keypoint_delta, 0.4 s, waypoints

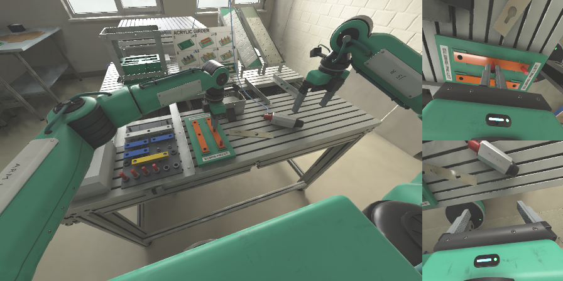R 348 300 442, 0 100 0, 95 -1 30, 110. L 13 412 472, 0 100 -1, 32 -1 -95, 10. Camera 481, 0 74 68, 100 0 0

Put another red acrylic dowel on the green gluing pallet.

R500500500 L500510499498501510504501491
